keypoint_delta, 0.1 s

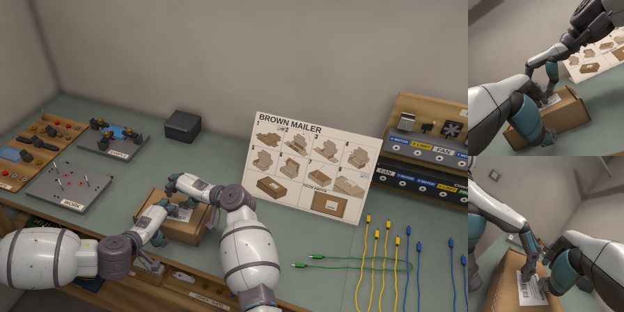R -153 910 787, -45 83 33, -67 -56 49, 30, tips 20 33 153, 30 83 154, 6 83 155. L -173 946 700, 25 86 45, -20 50 -84, 66, tips 21 -15 153, 30 -101 155, 6 -101 155. Base. Camera 1009, 2 68 74, 100 -3 0

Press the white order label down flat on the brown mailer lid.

R500501501503503497497498501t501498501i500500500m500500500 L500501502500498502498504495t500499500i500499500m500500500 B500500500
